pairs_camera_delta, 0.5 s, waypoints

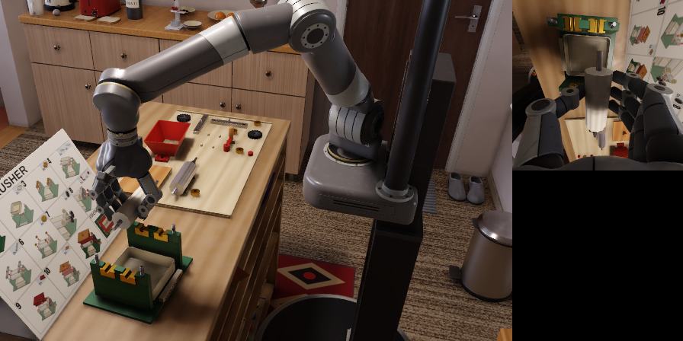R -285 83 1144, -6 84 54, -95 -21 23, 40, tips 0 -32 175, 30 31 178, 0 31 178, -30 31 178. Base. Camera 877, 4 -85 -53

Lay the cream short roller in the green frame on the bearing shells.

position x=-13 y=+47 z=-36 rotation rx=-0.5 ry=+0.5 rz=-0.5 grip=-15 thumb thumb_x=+0 thumb_y=+23 thumb_z=-8 index index_x=+0 index_y=-13 index_z=-3 middle middle_x=+0 middle_y=-13 middle_z=-3 ring ring_x=+0 ring_y=-12 ring_z=-3 | base forward=+0 left=+0 turn_left=+0.0
